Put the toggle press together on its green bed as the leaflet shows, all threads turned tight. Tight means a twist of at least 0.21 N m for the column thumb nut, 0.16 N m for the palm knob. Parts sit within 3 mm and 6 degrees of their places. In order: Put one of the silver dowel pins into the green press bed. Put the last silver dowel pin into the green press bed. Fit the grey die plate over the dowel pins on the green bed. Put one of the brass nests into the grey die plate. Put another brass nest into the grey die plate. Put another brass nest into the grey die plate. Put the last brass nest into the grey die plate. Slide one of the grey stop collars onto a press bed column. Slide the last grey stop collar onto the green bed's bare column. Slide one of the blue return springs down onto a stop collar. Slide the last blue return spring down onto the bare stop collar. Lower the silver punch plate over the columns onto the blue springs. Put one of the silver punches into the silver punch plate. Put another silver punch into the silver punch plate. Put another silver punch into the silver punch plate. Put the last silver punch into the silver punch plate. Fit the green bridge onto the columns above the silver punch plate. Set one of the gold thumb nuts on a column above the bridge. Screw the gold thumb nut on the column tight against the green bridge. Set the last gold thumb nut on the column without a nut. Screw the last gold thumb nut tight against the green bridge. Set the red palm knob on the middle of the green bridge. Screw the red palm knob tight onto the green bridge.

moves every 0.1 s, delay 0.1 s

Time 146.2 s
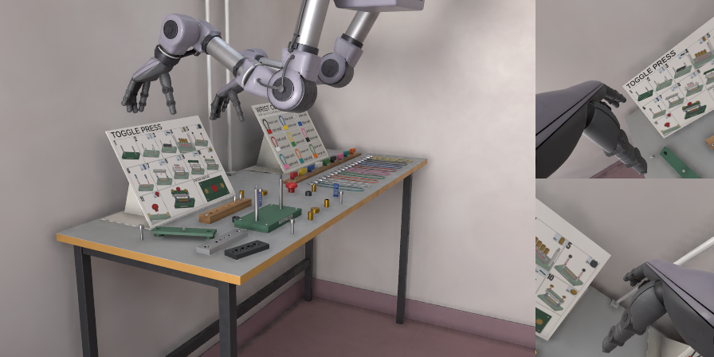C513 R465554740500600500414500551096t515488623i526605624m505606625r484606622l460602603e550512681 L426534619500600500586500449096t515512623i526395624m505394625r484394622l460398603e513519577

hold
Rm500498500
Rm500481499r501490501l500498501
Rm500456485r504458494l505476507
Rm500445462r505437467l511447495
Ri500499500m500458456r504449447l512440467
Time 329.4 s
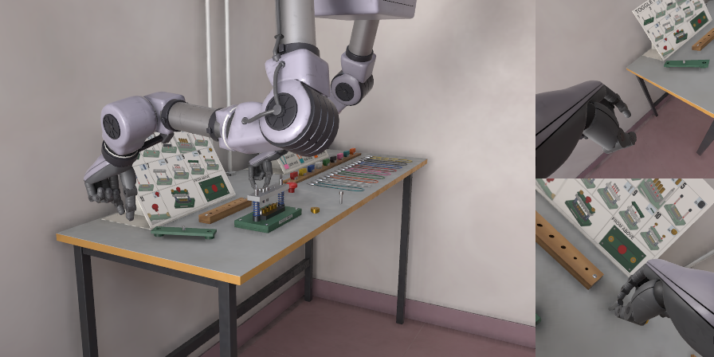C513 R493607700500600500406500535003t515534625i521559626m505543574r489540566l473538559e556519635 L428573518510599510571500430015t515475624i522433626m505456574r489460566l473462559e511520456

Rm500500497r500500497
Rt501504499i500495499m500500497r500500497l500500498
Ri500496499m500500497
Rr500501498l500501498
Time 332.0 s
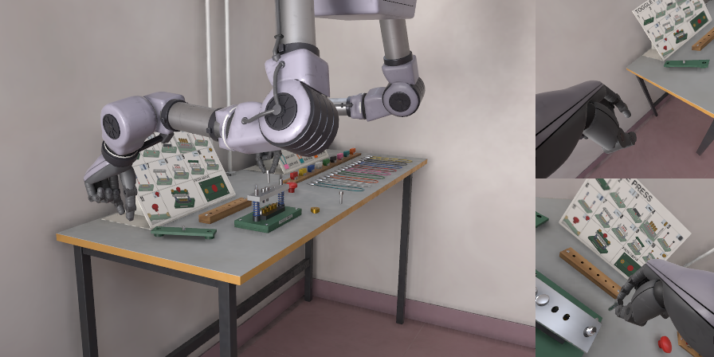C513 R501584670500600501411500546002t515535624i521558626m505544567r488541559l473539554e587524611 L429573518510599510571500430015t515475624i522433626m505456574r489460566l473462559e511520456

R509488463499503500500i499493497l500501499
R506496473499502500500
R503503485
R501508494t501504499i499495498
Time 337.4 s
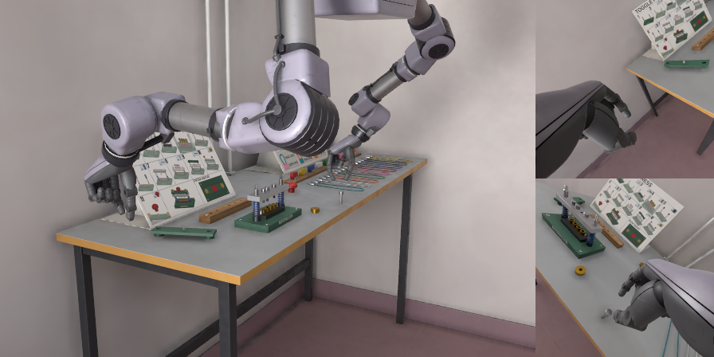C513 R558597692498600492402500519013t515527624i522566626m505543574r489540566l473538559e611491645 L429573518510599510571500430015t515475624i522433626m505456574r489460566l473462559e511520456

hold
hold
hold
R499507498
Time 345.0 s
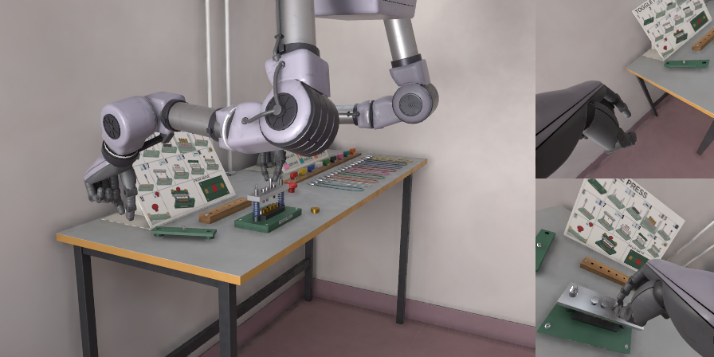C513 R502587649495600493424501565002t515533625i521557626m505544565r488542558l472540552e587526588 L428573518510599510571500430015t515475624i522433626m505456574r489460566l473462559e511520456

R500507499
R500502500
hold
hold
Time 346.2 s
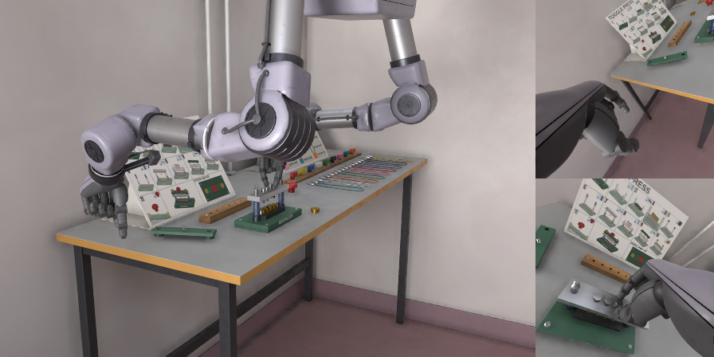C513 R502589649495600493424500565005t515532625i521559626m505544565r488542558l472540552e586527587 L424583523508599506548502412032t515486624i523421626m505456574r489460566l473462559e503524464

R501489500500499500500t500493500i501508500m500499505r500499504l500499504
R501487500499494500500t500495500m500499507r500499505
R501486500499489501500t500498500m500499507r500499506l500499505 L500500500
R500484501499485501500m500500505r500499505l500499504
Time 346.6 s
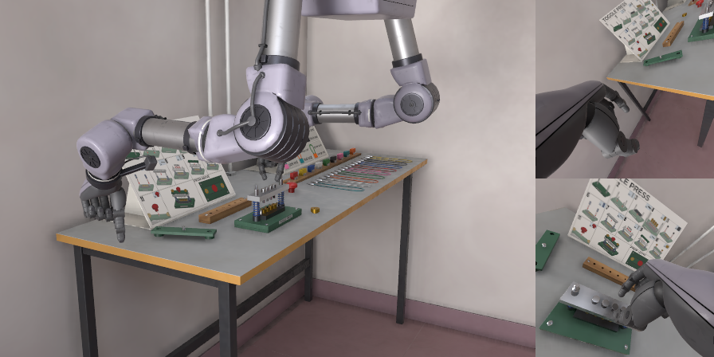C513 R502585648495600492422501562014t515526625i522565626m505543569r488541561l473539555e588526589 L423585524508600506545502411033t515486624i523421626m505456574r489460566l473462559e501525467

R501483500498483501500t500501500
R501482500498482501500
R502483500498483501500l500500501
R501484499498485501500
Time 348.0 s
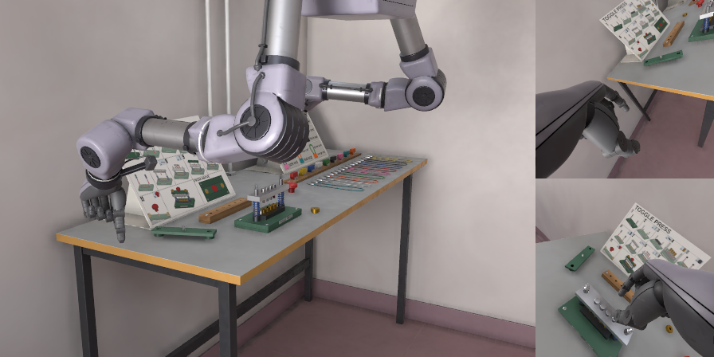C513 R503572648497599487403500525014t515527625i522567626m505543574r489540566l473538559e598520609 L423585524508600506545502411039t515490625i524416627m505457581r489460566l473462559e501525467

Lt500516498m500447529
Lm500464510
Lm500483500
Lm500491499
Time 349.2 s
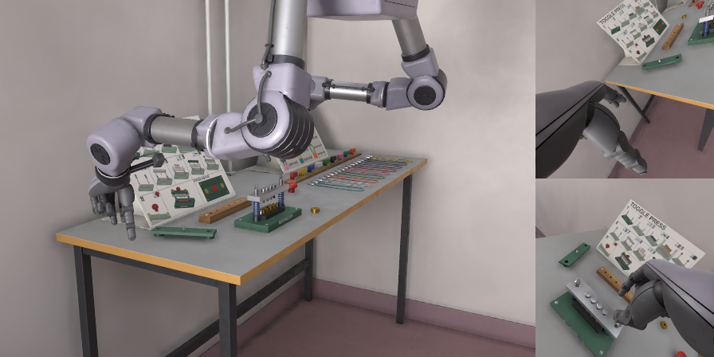C513 R505573654497599487403500525014t515527625i522567626m505543574r489540566l473538559e601520616 L425585531508600506545502411096t515512623i526395625m505394625r489460566l473462559e503525473

B508442500
B508437500
B509433500
B509433500
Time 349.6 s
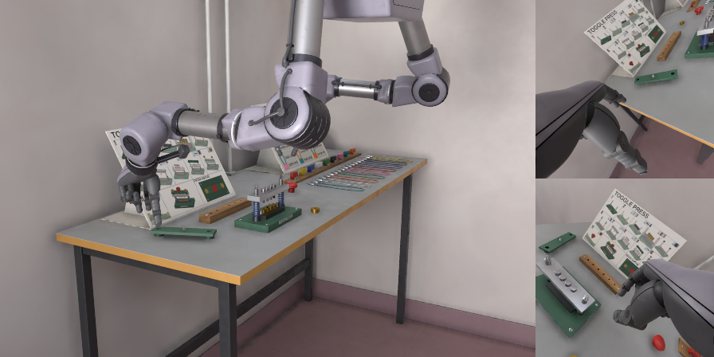C513 R516572680497599487403500525014t515527625i522567626m505543574r489540566l473538559e610520638 L436585556508600506545502411096t515512623i526395625m505394625r489460566l473462559e512525495

B509435500
B508438500
B508442500
B507449500
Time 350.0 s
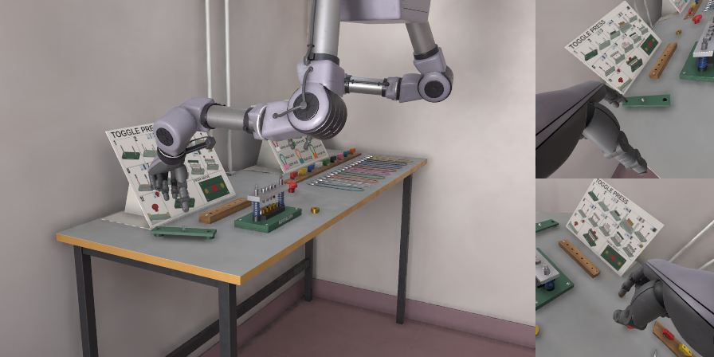C513 R526572706497599487403500525014t515527625i522567626m505543574r489540566l473538559e621520664 L446585583508600506545502411096t515512623i526395625m505394625r489460566l473462559e523525522

B506457500
B505467500
B503477500
B501489500
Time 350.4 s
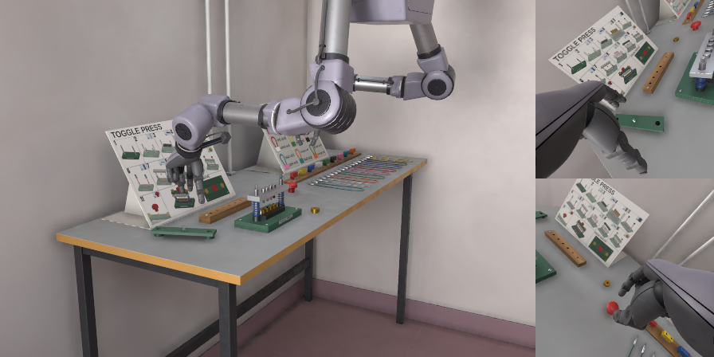C513 R533572723497599487403500525014t515527625i522567626m505543574r489540566l473538559e628520682 L453585599508600506545502411096t515512623i526395625m505393625r489460566l473462559e530525540

hold
hold
hold
hold
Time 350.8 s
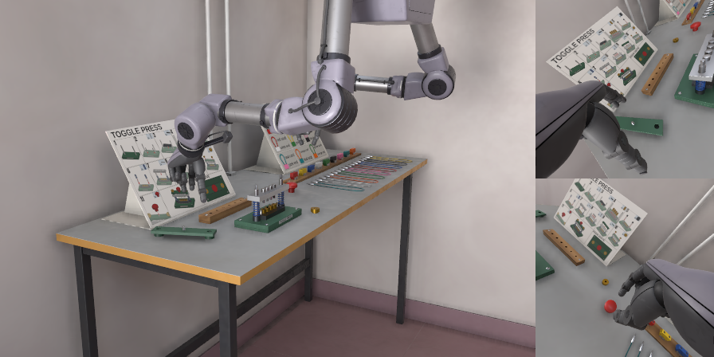C513 R533572723497599487403500525014t515527625i522567626m505543574r489540566l473538559e629520685 L453585600508600506545502411096t515512623i526395625m505393625r489460566l473462559e531525542

hold
hold
L496508504500506501500t500493501i500502500m500503500
L492517509499512502500t500489501i499506501m500506500
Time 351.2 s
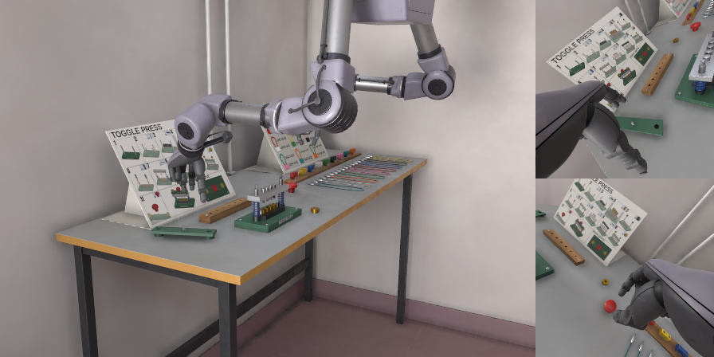C513 R533572723497599487403500525014t515527625i522567626m505543574r489540566l473538559e629520684 L453585600508600506544502410096t515512623i526395625m505394625r489460566l473462559e531525542

L489521513499516503500t500487501i499508501m500509500
L490520513499518502500t500488500i499509500m500510500
L490520511499519503500t500489500i499510500m500511500
L490520512499519503500t500493500i499510500m500511500
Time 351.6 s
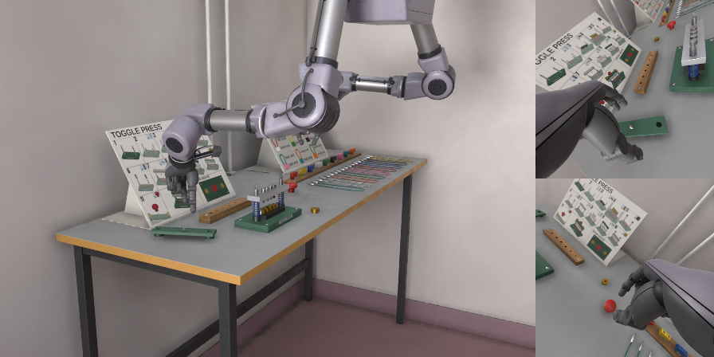C513 R533572724497599487403500525014t515527625i522567626m505543574r489540566l473538559e629520684 L449594605505600503521502402077t515497624i525406626m505404625r489460566l473462559e523527551

L490522512499519503500t500493500i499510500m500511500
L489521512499518503500t500497500i500500499m500502500
L490519511499516503500t500492500i500501500m500501500r500499499
L492517510499513502500t500499500i500502500m500501500r500499500
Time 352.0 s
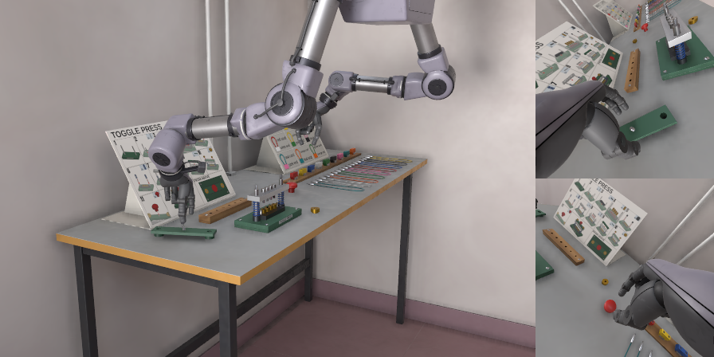C513 R533572724497599487403500525014t515527625i522567626m505543574r489540566l473538559e629520684 L444603610502600501494501400061t515489624i524413625m505414625r489460566l473462559e512526563

L495510506499507501500t500498500i499506500m500505500
Lm500505500r500500501
L500500499t500498500i500501500m500501500
L501501500500500500500t500493500i500502500m500502500r500500499l500500499
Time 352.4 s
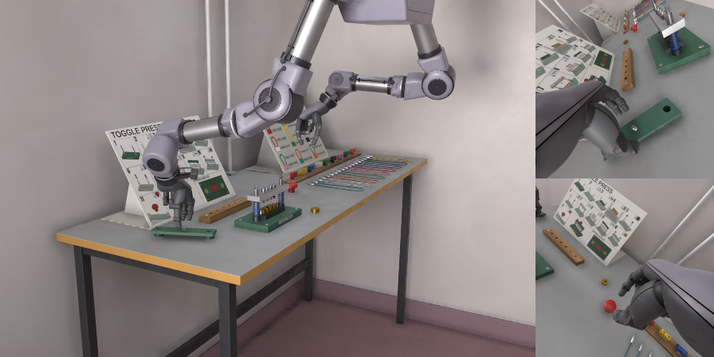C513 R533572723497599487403500525014t515527625i522567626m505543574r489540566l473538559e629520684 L443607612500600500484500401054t515487624i524418625m505418625r489460566l473462559e506525570

L500500500t500499500i500501500m500501500r500501500l500500501
L500501500t500502500m500502500
L501507499r500500501l500500501
L503513499
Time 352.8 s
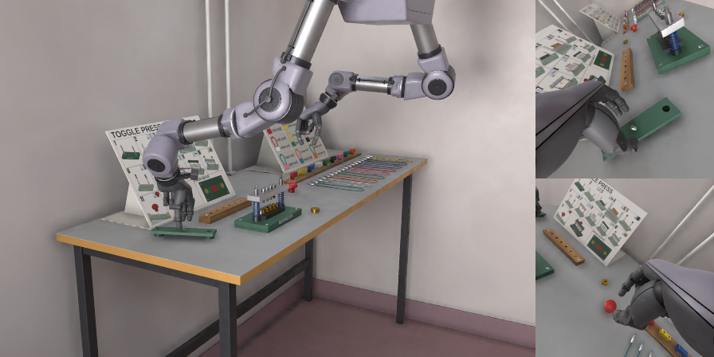C513 R533572724497599487403500525014t515527625i522567626m505543574r489540566l473538559e629520685 L443607612500600500484500401051t515485624i524419625m505419625r489460566l473462560e506525569

L503513500
L502511500
L500507500
L500504500
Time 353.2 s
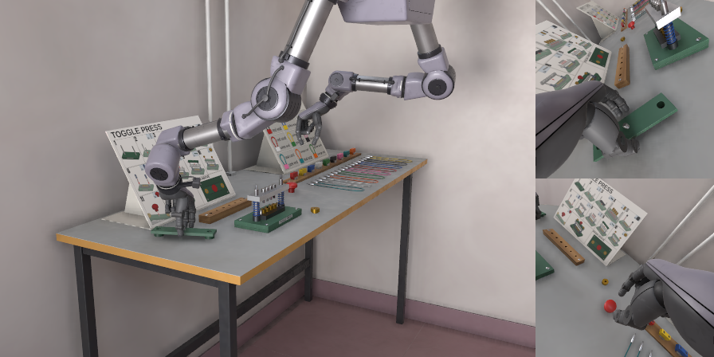C513 R533572724497599487403500525014t515527625i522567626m505543574r489540566l473538559e629520685 L444612612500600500484500401052t515486624i524419625m505420625r489460566l473462560e504524571

L500502500
hold
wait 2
Lt500496500i500504500m500503500
Lt500493500i499507500m500507500
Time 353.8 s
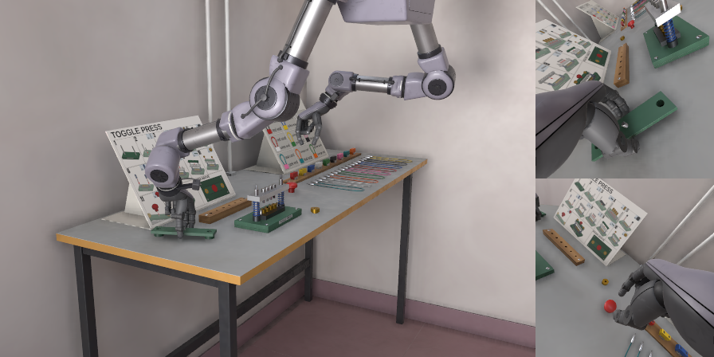C513 R533572724497599487403500525014t515527625i522567626m505543574r489540566l473538559e629520685 L444613612500600500484500401052t515486624i524419625m505420625r489460566l473462560e503524572

Lt500490500i499510500m500510500
Lt500498500i500501500m500501500
Lt501489498i500503499m500503498r500500498l500500498
Lt502479495i499508498m500508497r500500497
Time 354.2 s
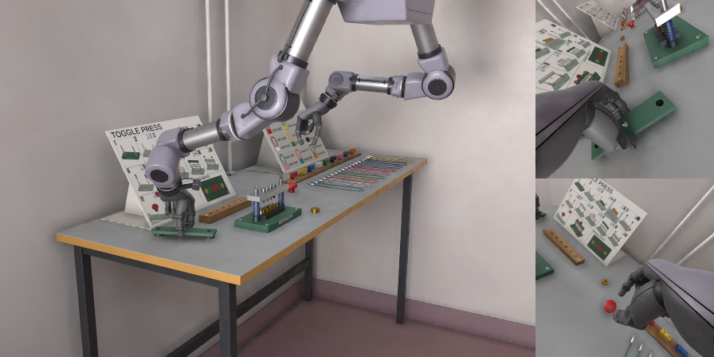C513 R533572724497599487403500525014t515527625i522567626m505543574r489540566l473538559e629520685 L444613612500600500484500401038t515480624i523427625m505427625r489460566l473462560e504524572

Lt503471491i499513497m500512496r500500497l500500497
Lt502474492m500512496r500500497
Lt502472492i499516497m500515496r500500497l500500498
Lm500516496r500500497l500500498
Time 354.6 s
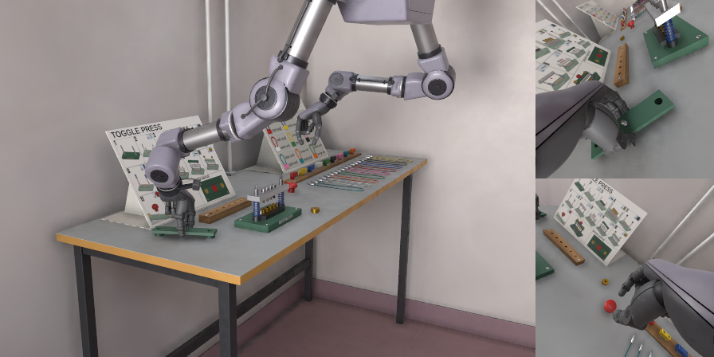C513 R533572724497599487403500525014t515527625i522567626m505543574r489540566l473538559e629520685 L444613612500600500484500401034t515476623i523427625m505427624r489460563l473462557e503524572

Lt503472491r500500497l500500498
Lt503472491m500514496r500499497l500500498
Lt503474492i499513497m500513496l500499498
L500499500t502477493i499512497m500512496r500499498l500499498
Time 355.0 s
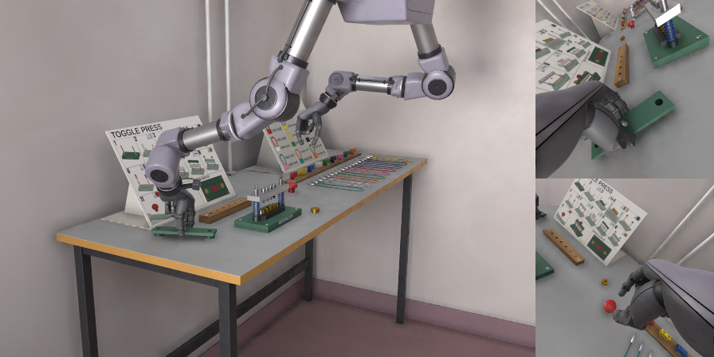C513 R533572724497599487403500525014t515527625i522567626m505543574r489540566l473538559e629520685 L444613612500600500484500401034t515477624i523428625m505428625r489459559l473462554e504524572

L500497500t502478494m500511497r500499498l500499498
L500494500t502479494i499511498l500499498
L500492499r500499499
L502489498500497500500r500499499l500499499
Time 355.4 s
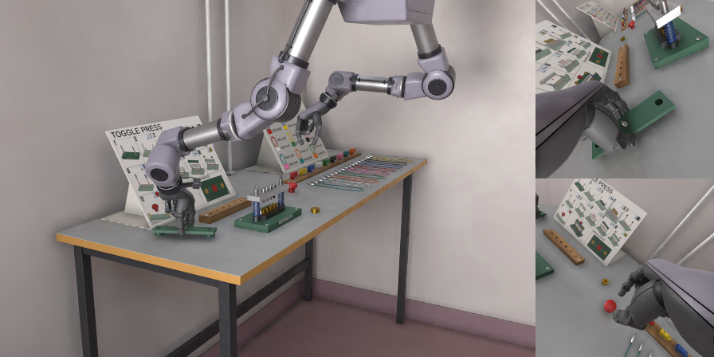C513 R533572724497599487403500525014t515527625i522567626m505543574r489540566l473538559e629520685 L444612612500600500484500401035t515477624i523428625m505427625r488458557l473461552e504524571

L505483497500492500500
L509480494500488500500
L511478492500485500500
L512478492500483500500
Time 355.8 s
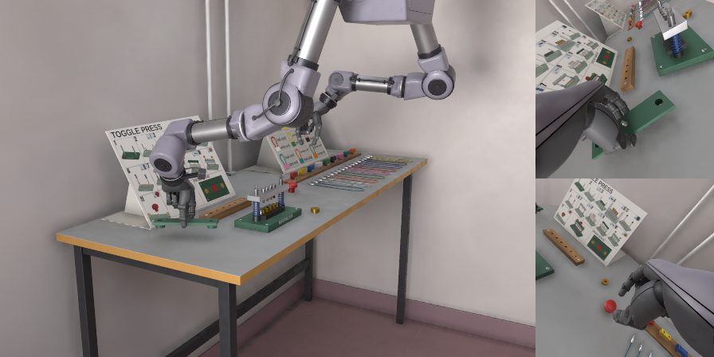C513 R533572724497599487403500525014t515527625i522567626m505543574r489540566l473538559e629520685 L446605610500600500495500400035t515477624i523427625m505427625r488457556l472460551e513527565

L513479492501482500500
L513481492501482500500
L512480492500482499500
L512480493500483499500
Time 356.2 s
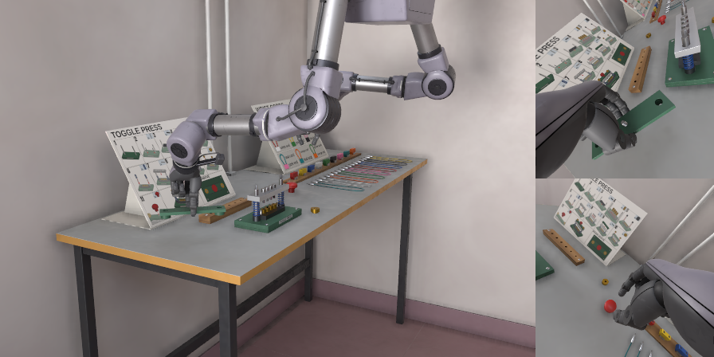C513 R533572724497599487403500525014t515527625i522567626m505543574r489540566l473538559e629520685 L451596607500600500521500402035t515477624i523427625m505427625r488457556l472460551e526528555

L512481493501483500500
L513481492500483500500
L514479491500483500500
L513479492500484500500
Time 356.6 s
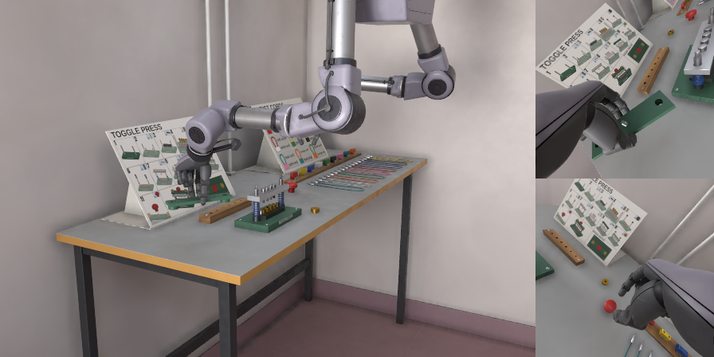C513 R533572724497599487403500525014t515527625i522567626m505543574r489540566l473538559e629520685 L457588603501600501545500411035t515477624i523427625m505427625r488457556l472460551e538528550

L513481492500486500500
L509487494500491500500
L504494497500496500500
Lt502480495m500511496
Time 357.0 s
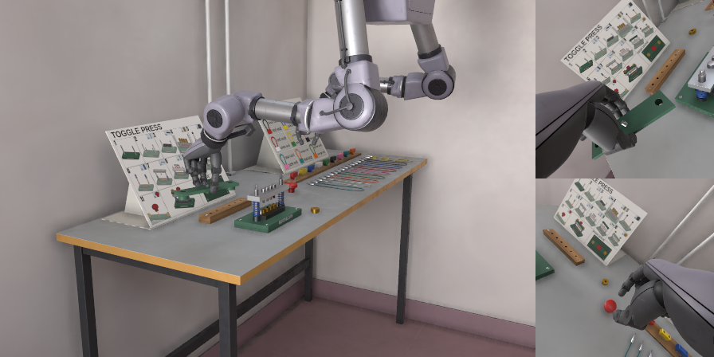C513 R534572724497599487403500525014t515527625i522567626m505543574r489540566l473538559e629520685 L462580600500600501562501421035t515477624i523427625m505427625r488457556l472460551e548526547

hold
hold
B498498500
B494491500
